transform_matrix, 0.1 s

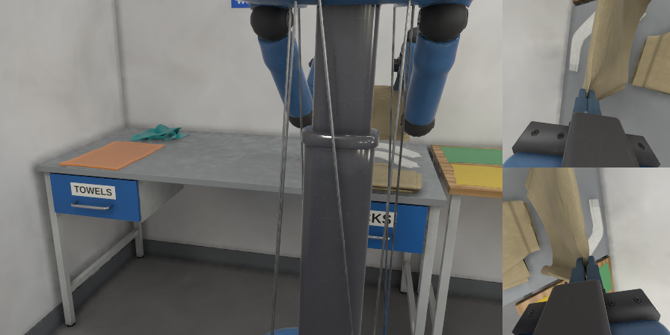R 631 -151 1100, 59 17 -79, 80 0 60, 9. L 632 58 1099, 59 -17 -79, -80 0 -60, 5. Base. Camera -1193 -79 1319, 92 25 -30, 27 -96 0
right matrix: -0.101 0.801 0.590 0.631 0.985 -0.002 0.172 -0.151 0.139 0.599 -0.789 1.100; gripper: 0.009
left matrix: -0.103 -0.801 0.590 0.632 -0.985 0.001 -0.170 0.058 0.136 -0.599 -0.789 1.099; gripper: 0.005
base: 0.000 0.000 0.000

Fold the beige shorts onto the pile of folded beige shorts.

right matrix: -0.100 0.800 0.591 0.631 0.986 -0.001 0.168 -0.150 0.135 0.600 -0.789 1.101; gripper: 0.006
left matrix: -0.102 -0.799 0.593 0.632 -0.986 0.001 -0.170 0.059 0.135 -0.601 -0.787 1.099; gripper: 0.000
base: -0.007 -0.026 0.000
